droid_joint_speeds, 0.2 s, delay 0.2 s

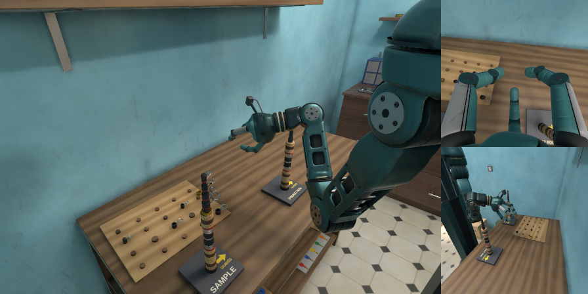R joints 44 14 131 70 -92 98, 502 -167 248, 80 -9 -59, -36 -87 -35, 43, tips 0 -30 153, 26 15 152, -26 15 153. Torso joints 614. Base. Camera 110 446 625, 53 -69 -49, -80 -60 -3

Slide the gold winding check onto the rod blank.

[-0.28, 0.29, -0.95, 0.03, 0.00, -0.04, 0.71, 0.000, 0.000, 0.000, 0.000, 0.000, 0.000, 0.000, 0.000, 0.000, 0.000, 0.000, 0.000, 0.00]
